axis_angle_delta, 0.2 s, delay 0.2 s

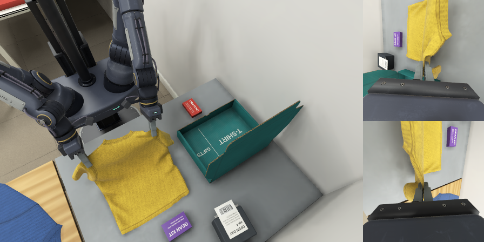R 460 -137 189, 51 5 -86, 86 0 52, 3. L 471 125 183, 51 -23 -83, -85 0 -52, 4. Base. Camera 887 -8 985, -43 27 -86, 53 85 0

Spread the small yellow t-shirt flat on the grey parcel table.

right position: -4.1 -0.1 -3.9; rotation: -0.04 1.00 0.04 1.9; gripper: 0.0
left position: -3.9 0.0 -3.7; rotation: -0.11 0.99 -0.02 1.8; gripper: 0.2
base: 0.0 0.0 0.0
